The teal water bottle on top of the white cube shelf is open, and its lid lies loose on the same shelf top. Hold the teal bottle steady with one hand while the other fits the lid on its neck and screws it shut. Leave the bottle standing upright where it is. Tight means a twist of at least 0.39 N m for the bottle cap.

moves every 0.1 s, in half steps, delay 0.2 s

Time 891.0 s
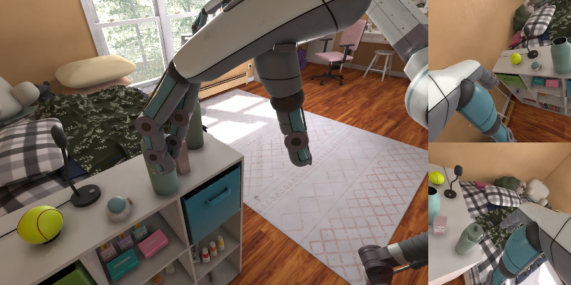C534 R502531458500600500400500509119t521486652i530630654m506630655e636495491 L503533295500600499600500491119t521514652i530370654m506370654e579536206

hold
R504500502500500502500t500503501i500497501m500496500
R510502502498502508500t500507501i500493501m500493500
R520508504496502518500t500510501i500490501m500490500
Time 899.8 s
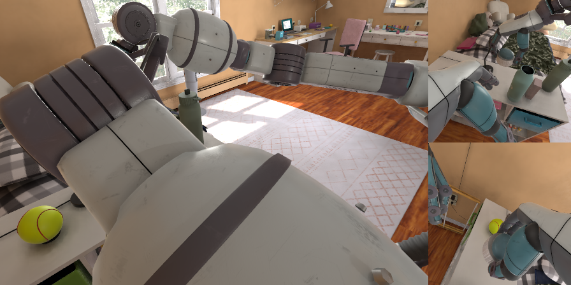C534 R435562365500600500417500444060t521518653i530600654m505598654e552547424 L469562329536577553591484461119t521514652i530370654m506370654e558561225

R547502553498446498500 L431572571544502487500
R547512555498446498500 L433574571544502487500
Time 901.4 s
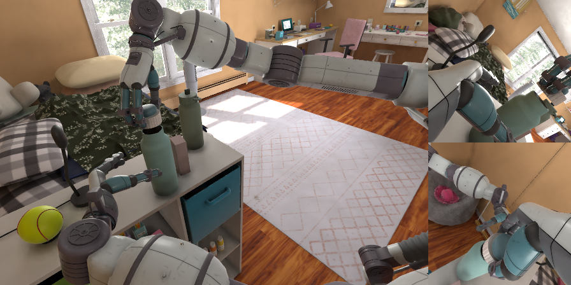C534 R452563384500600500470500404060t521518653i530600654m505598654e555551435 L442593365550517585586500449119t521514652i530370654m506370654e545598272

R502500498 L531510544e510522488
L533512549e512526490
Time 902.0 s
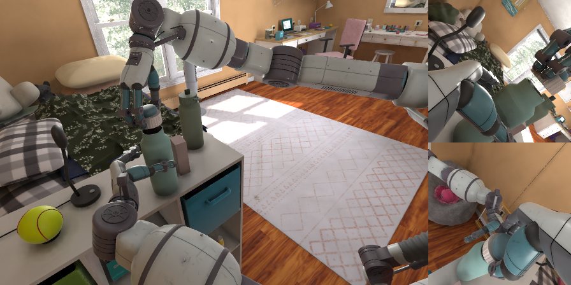C534 R452563384500600500471500404060t521518653i530600654m505598654e555552436 L450596378550518585586500449119t521514652i530370654m506370654e547604270

L521506536t500499500i500501500m500502500e504512504
L518508528t500496501i500505501m500505500
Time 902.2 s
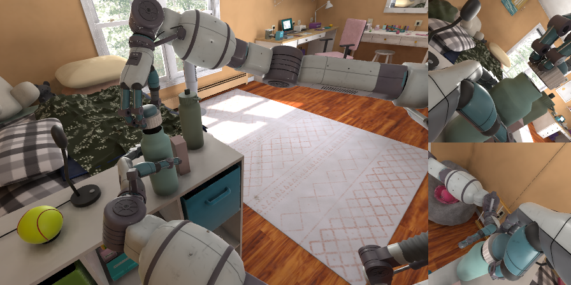C534 R452563384500600500471500404060t521518653i530600654m505598654e555552436 L453596382550518585586500449119t521514652i530370654m506370654e548606270

L510504518t500496501i500505501
L506502508t500494501i500507501m500505500
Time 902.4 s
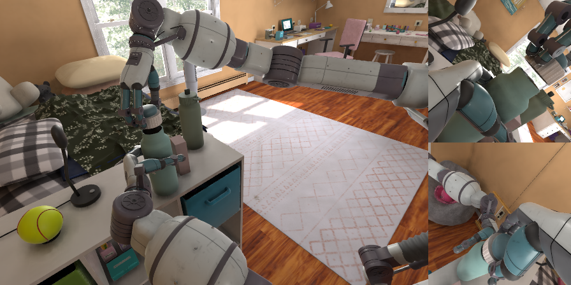C534 R452563384500600500471500404060t521518653i530600654m505598654e555552436 L455597386550517585586500449119t522513652i530372654m506371654e548607270

Lt500493501i500505500m500505500
Lt500494500i500504500m500505500
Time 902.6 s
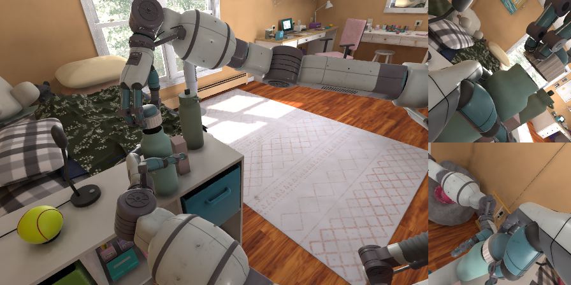C534 R452563384500600500471500404060t521518653i530600654m505598654e555552436 L456598387550517585586500449115t522510653i530375655m506374654e548608271

Lt500495500i500503500m500505500
Lt500496500i500504500m500505500
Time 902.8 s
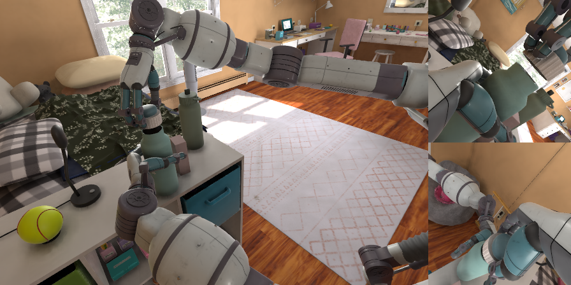C534 R452563384500600500470500404060t521518653i530600654m505598654e555552436 L456598387550517585586500449106t522505653i530380655m506378654e548608271

Lt500495500i500504500m500505500
Lt500495500i500504500m500505500
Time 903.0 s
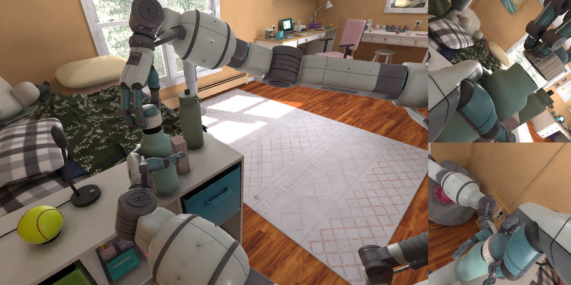C534 R452563384500600500470500404060t521518653i530600654m505598654e555552436 L456598387550517585586500449101t522502653i530381655m506380654e548608271

Lt500496500i500504500m500505500
Lt499496500i500504500m500505500
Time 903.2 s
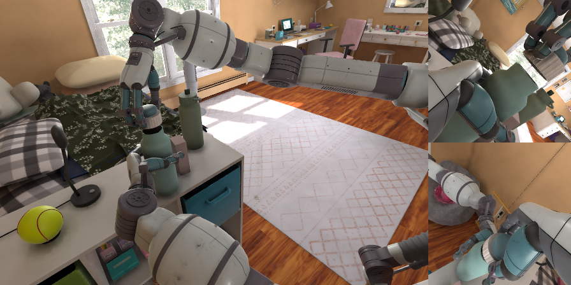C534 R452563384500600500470500404060t521518653i530600654m505598654e555552436 L456598387550517585586500449095t522499653i530384655m506384654e548608271

Lt499496500i500504500m500505500
Lt500496500i500504500m500505500
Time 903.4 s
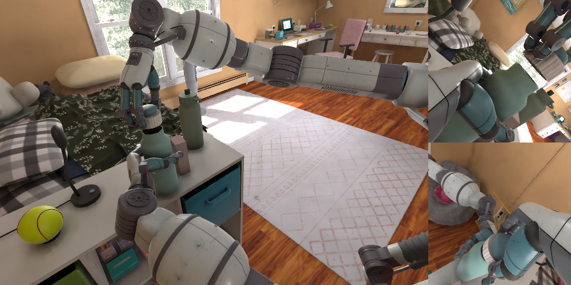C534 R452563384500600500470500404060t521518653i530600654m505598654e555552436 L456598387550517585586500449090t522497653i530387655m506387654e548608271

Lt500496500i500504500m500505500
Lt500496500i500504500m500505500
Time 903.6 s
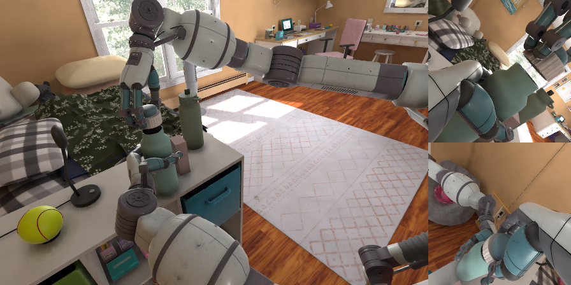C534 R452563384500600500470500404060t521518653i530600654m505598654e555552436 L456598387550517585586500449085t521494653i530389655m506390654e548608271

Lt500496500i500504500m500505500
Lt500496500i500504500m500505500
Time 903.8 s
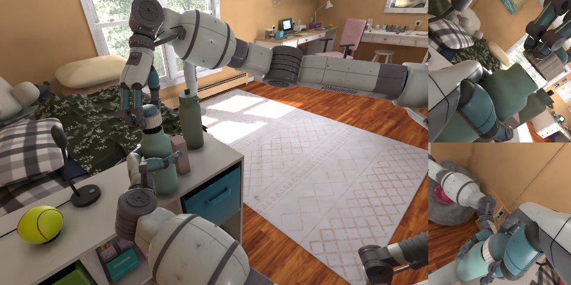C534 R452563384500600500470500404060t521518653i530600654m505598654e555552436 L456598387550517585586500449080t521492653i530392655m506393654e548608271

Lt500496500i500504500m500505500
Lt500496500i500504500m500505500
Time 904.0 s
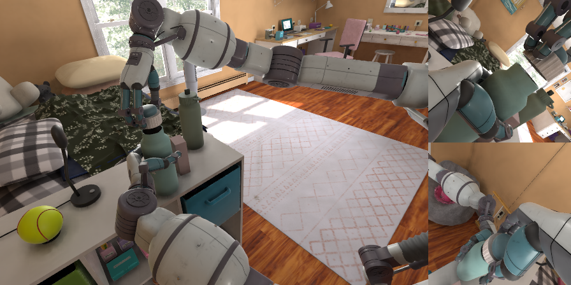C534 R452563384500600500470500404060t521518653i530600654m505598654e555552436 L456598387550517585586500449075t521490653i530394655m506396654e548608271

Lt500501500i500499500m500505500
Li500499500m500505500
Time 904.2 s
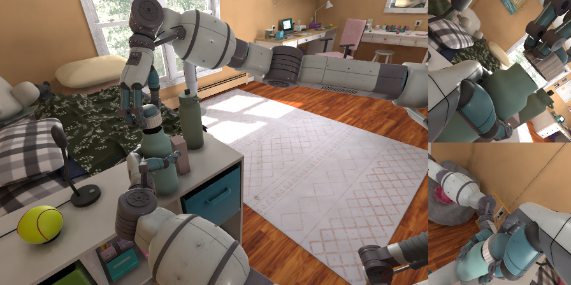C534 R452563384500600500470500404060t521518653i530600654m505598654e555552436 L456598387550517585586500449070t521488653i529396655m506399654e548608271

Lt500494500i500504500m500501500
Lt501479498i500513499m500504499
Lt502468496i500520498m500508498
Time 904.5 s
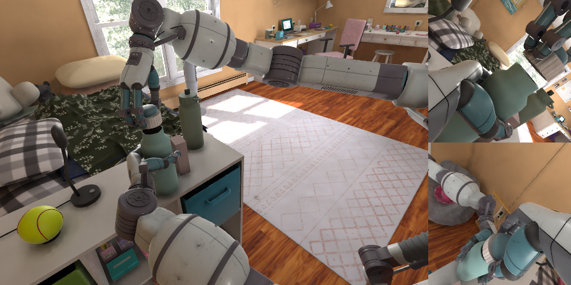C534 R452563384500600500470500404060t521518653i530600654m505598654e555552436 L456598387550517585586500449070t521489653i529396655m506402655e548608271

Lt502468494i500520497m500511497
Lt502468494i500522497m500514497
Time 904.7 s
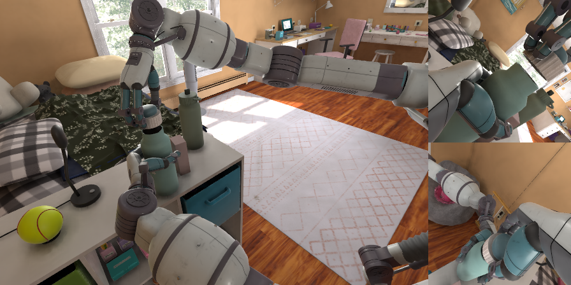C534 R452563384500600500470500404060t521518653i530600654m505598654e555552436 L456598387550517585586500449065t521485653i529399655m506401655e548608271

Lm500514497
Lt502470495
hold
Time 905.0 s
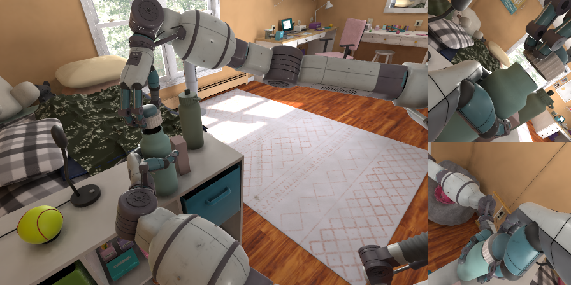C534 R452563384500600500470500404060t521518653i530600654m505598654e555552436 L456598387550517585586500449058t522481652i530402653m506403654e548608271

hold
R500502498
R500506496
R502508496
R502510496
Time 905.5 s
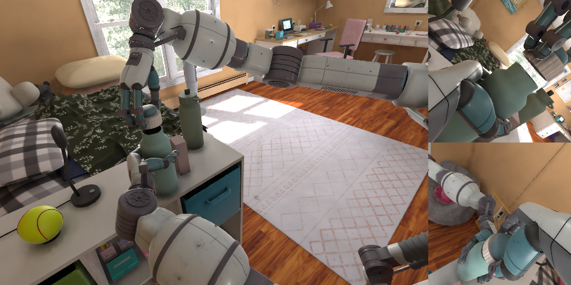C534 R452563384500600500471500404060t521518653i530600654m505598654e555552436 L456598387550517585586500449058t522481652i530402653m506403654e548608271

R504510496
R504510494
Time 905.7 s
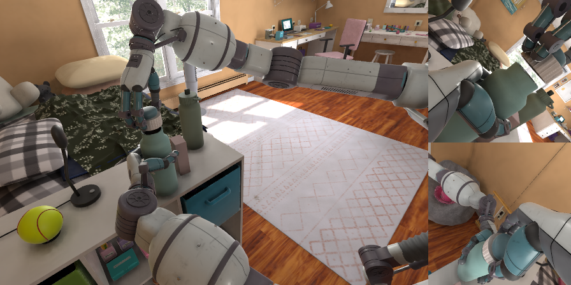C534 R452564383500600500471500404060t521518653i530600654m505598654e555553436 L456598387550517585586500449058t522481652i530402653m506403654e548608271

R502510496
R500512498
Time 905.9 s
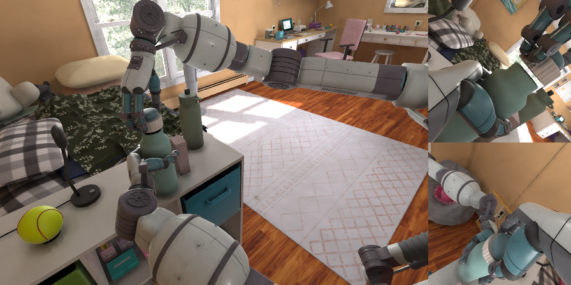C534 R452565383500600500470500404060t521518653i530600654m505598654e555554436 L456598387550517585586500449058t522481652i530402653m506403654e548608271

R500512500
R500510500
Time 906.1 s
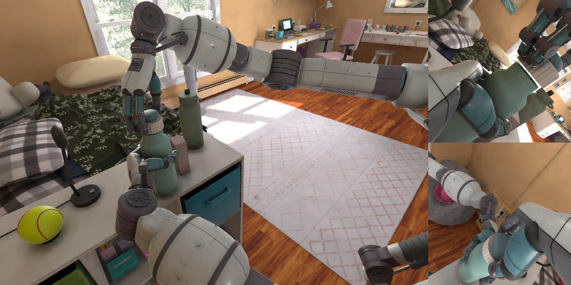C534 R452566382500600500470500404060t521518653i530600654m505598654e555555437 L456598387550517585586500449058t521481652i530402653m506403654e548608271

R500510500
R500510500 L500500500500500502500
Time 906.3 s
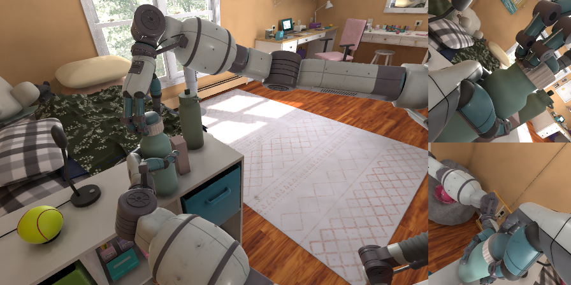C534 R452568382500600500470500404060t521518653i530600654m505598654e555556437 L456598387550517585586500449058t522481652i530402653m506403654e548608271

R500512500
R500512500
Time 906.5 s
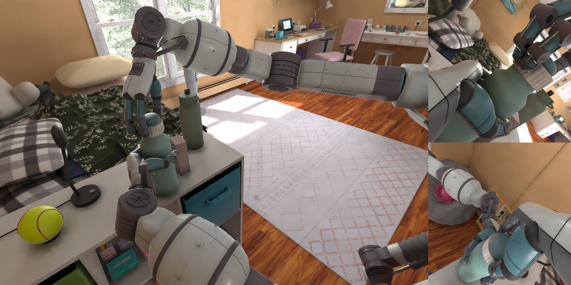C534 R452569382500600500470500404060t521518653i530600654m505598654e555556438 L456598387550517585586500449058t521481652i530402653m506403654e548608271

R500512500
R500512500
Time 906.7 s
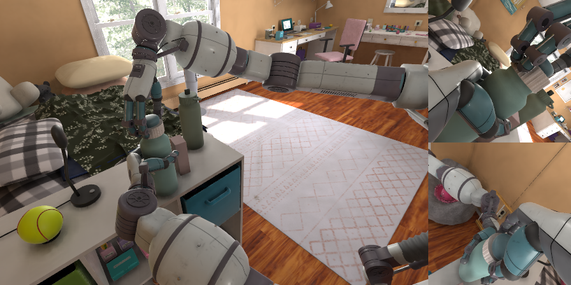C534 R452570382500600500470500404060t521518653i530600654m505598654e555557438 L456598387550517585586500449058t522481652i530402653m506403654e548608271

R500512500
R500508500
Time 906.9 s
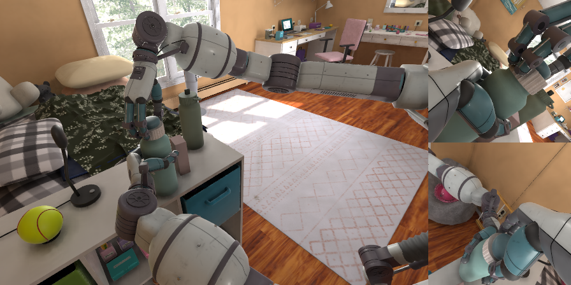C534 R452571382500600500470500404060t521518653i530600654m505598654e555558438 L456598387550517585586500449058t522481652i530402653m506403654e548608271

R500506500
hold
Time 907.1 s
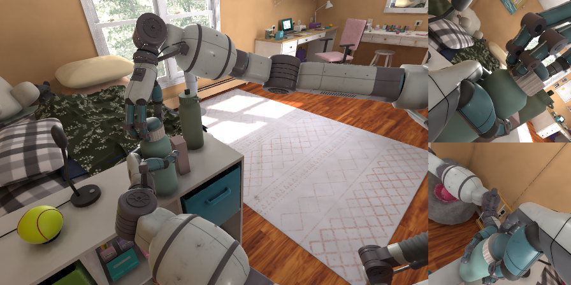C534 R453572382500600500470500404060t521518653i530600654m505598654e555559438 L456598387550517585586500449058t522481652i530402653m506403654e548608271

hold
R500506500500522498500
R500506500500548498500e523516554
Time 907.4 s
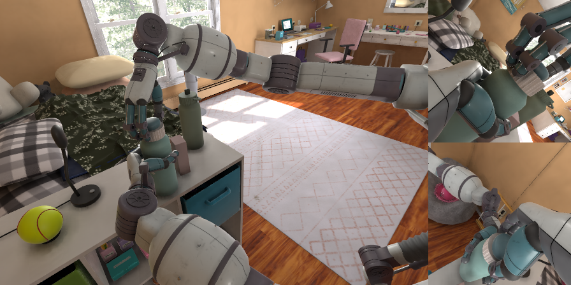C534 R453572382500600500470500404060t521518653i530600654m505598654e555559438 L456598387550517585586500449058t522481652i530402653m506403654e548608271

R500508502500570500500
R500508500500584500500
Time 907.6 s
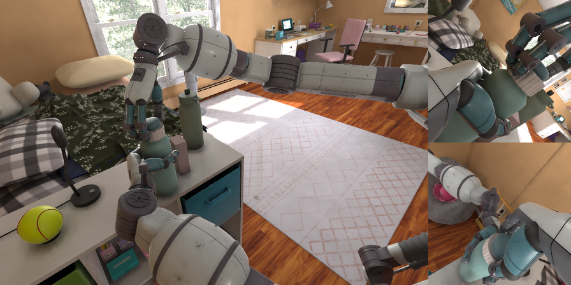C534 R453572382500600500465500406060t521518653i530600654m505598654e556560440 L456598387550517585586500449058t522481652i530402653m506403654e548608271

R500508498500588500500
R498508498500588502500e518506532
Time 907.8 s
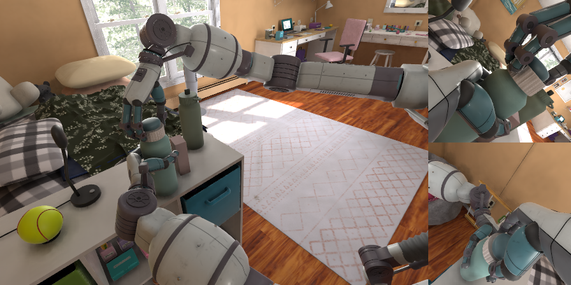C534 R452572382501600501443501418060t521518653i530600654m505598654e558561447 L456598387550517585586500449058t522481652i530402653m506403654e548608271

R498508500500590502500
R498508500500592500500t505534493i499476496m502489498
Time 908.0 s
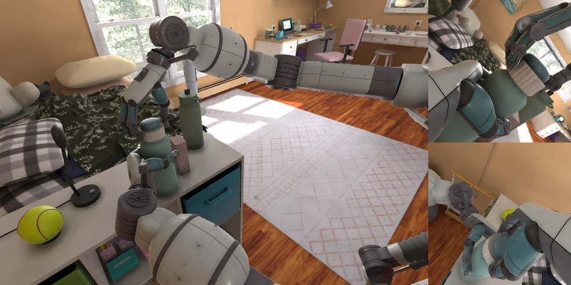C534 R453572382501600500420501440060t520518653i530600654m505598654e561561452 L456598387550517585586500449058t522481652i530402653m506403654e548608271

R498508500502594500500
R496508498502598500500e479474456
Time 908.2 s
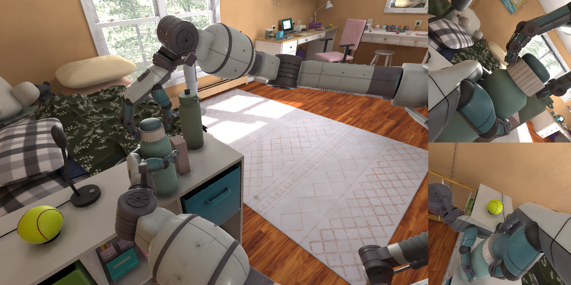C534 R452572382500600499403500477060t521518653i530600654m505598654e561560453 L456598387550517585586500449058t522481652i530402653m506403654e548608271

R496508498502600500500e473468440
R496508500504600500500
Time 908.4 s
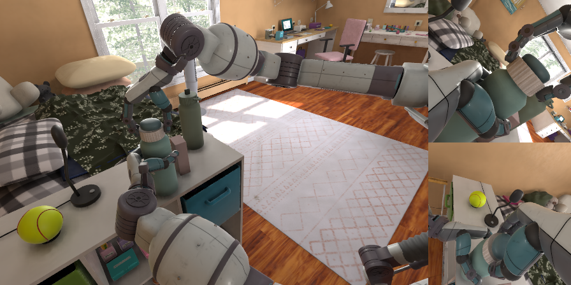C534 R452572382501600499400501503060t521518653i530600654m506598654e561559452 L456598387550517585586500449058t521481652i530402653m506403654e548608271

R496508500504600498500
R496508500504600498500e468464396
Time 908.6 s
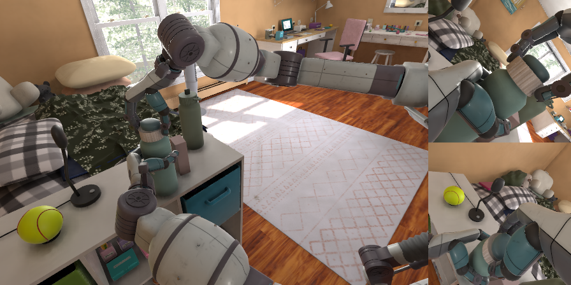C534 R452572382500600498408501538060t521518653i530599654m507598654e558556446 L456598387550517585586500449058t522481652i530402653m506403654e548608271

R496508500504594498500e479434402
R498508502504578500500e487428414 Le502504496
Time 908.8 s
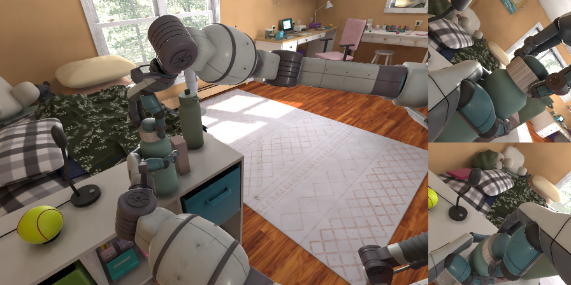C534 R452572382500600498427501569060t521518653i530599654m507598654e555554436 L456598387550517585586500449058t522481652i530402653m506403654e548608271

R498508504504554500500t502519497i499487498m500494499e493444434
R496506504502528500500t500502500i500499500m500499500e499466464 Lm500514496
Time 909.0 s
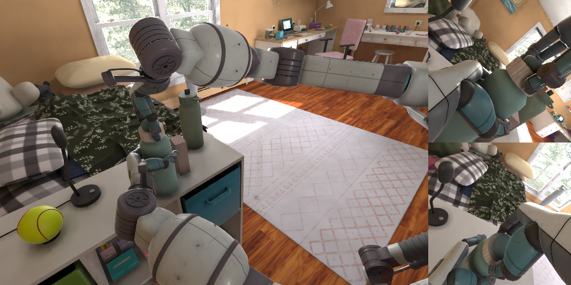C534 R452572382500600499455501589060t521518653i530599654m507598654e552547426 L456598387551517585586500449058t521481652i530402653m506403654e548608271

Rt501500500i500501500m500501500
Rt501500500e502490498
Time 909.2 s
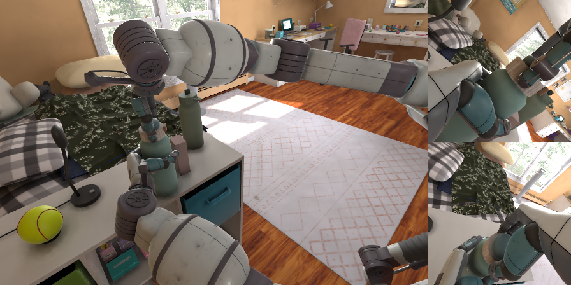C534 R452572381500600500475500597060t521518653i530599654m506598654e552541419 L456598387551517585586500449058t521481652i530402653m506403655e548608271

R498506502502496498500t501500500i500501500m500501500
R500502502502488500500t501500500i500501500m500501500e506484516
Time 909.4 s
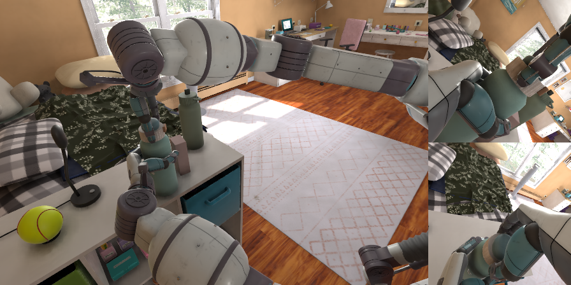C534 R452572382500600500479500598063t520515653i530600654m506598654e552539418 L456598387550517585586500449058t521481652i530402653m506404654e548608271

R500502502500474500500t501497500i500505500m500505500
R502500504498452500500t501493500i500508500m500509500
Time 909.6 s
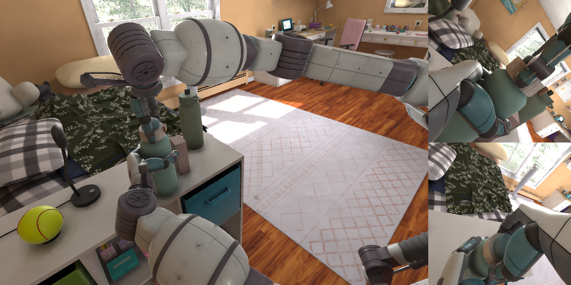C534 R452573382500600500478500597065t520515653i530600654m506599654e552538418 L456598387550517585586500449058t522481652i530402653m506404654e548608271

R500500504498428500500t500489500i500510500m500511500e525494590
R500500502498406500500t500492500i500508500
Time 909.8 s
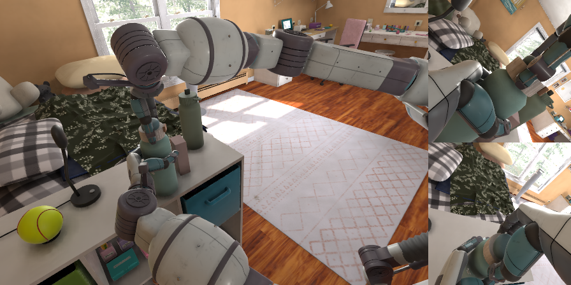C534 R452573382500600501469499595067t521514653i530602654m506600654e553536421 L456598387550517585586500449058t522481652i530402653m506404654e548608271

R502500498498392500500t500496500i500504500
R504500500496388500500i500501500 L500500500
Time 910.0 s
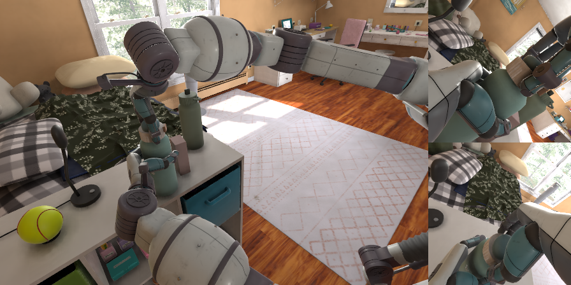C534 R452573382501600501447500585079t521508653i530608654m506607654e556536430 L456598387550517585586500449058t522481652i530402653m506404654e548608271

R502498500496392500500i500499500
R500498502496400502500t500501500
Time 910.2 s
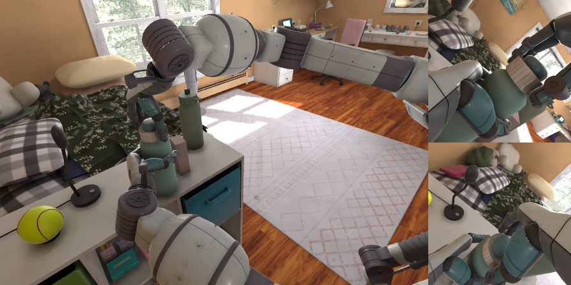C534 R452573382501600502418500558087t521504653i530612654m506611654e559537442 L456598387550517585586500449058t521481652i530402653m506404654e549608271

R500500500496408502500
R502500500496414500500e510536528
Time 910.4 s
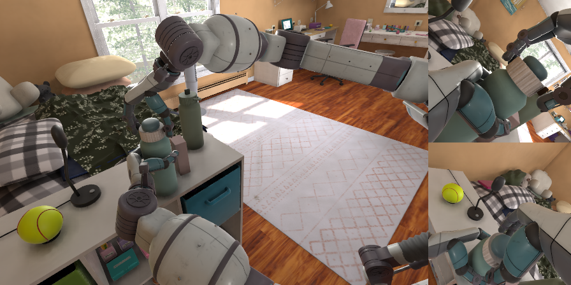C534 R452573382501600502401501512087t521504653i530612654m506611654e564544454 L456598387550517585586500449058t522481652i530402653m506404654e549608271

R500500502496416500500
R500498502496416500500
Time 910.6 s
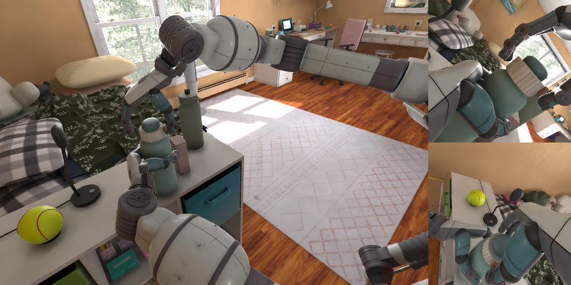C534 R452573382500600502401501487087t521504653i530611654m506611654e564546456 L456598387550517585586500449058t521481652i530402653m506404654e549608271

R500498500496416498500e484528474
R498500500496418498500
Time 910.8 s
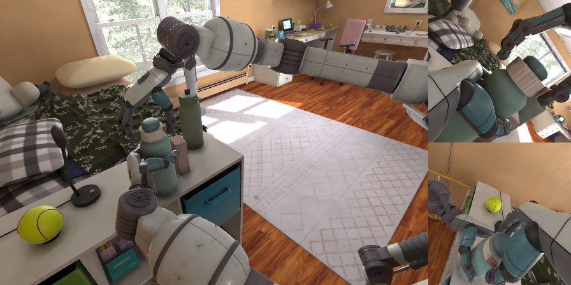C534 R452573382500600502410501457086t521505653i530611654m506611654e564549457 L456598387550517585586500449058t521481652i530402653m506404654e548609271

R498500500498424500500t500505500i500496500m500496500
R500504500498432498500t500508500i500492500m500493500
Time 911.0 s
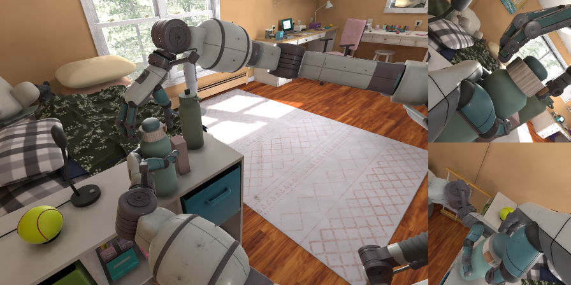C534 R452573382500600501427501432086t521505653i530611654m506611654e563552455 L456598387550517585586500449058t521481652i530402653m506404654e548608271

R500500498500450498500t500511500i500490500m500490500
R500498498500472498500t500511500i500489500m499489500
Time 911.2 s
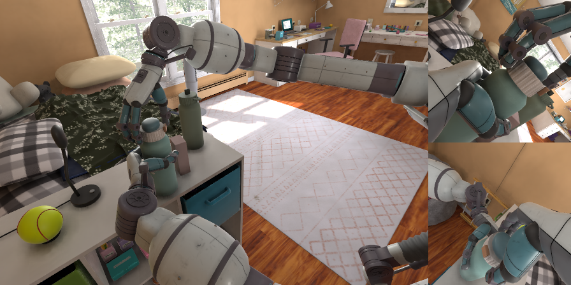C534 R452573382500600501449500414085t521505653i530611654m506611654e560554449 L456598387550517585586500449058t521481652i530402653m506404654e549608271

Rt500511500i500489500m499489500
Rt500498500i500498500m500494500
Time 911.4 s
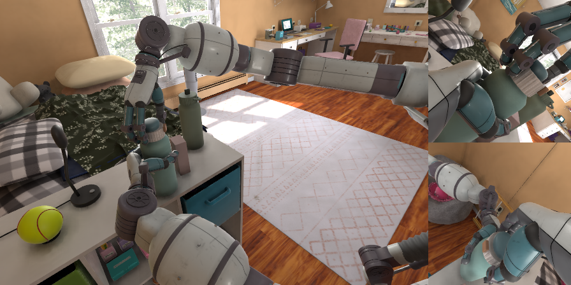C534 R452573382500600500470500405069t521513653i530603654m506603654e556553441 L456598387550517585586500449058t522481652i530402653m506404654e548608271

R500500500500516500500t500510499i500493499m500499499e512496524
R500500500502542500500t501524497i500486498m501497499
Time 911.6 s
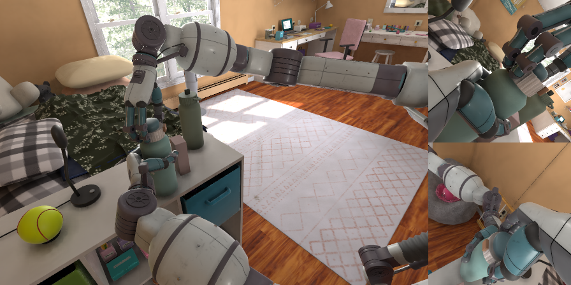C534 R452573382500600500472500404063t522515653i530600655m506598654e556553440 L456598387550517585586500449058t521481652i530402653m506404654e548608271

R502500502500564500500t503535494i499480497m500493498
R502500502500576502500t503532494
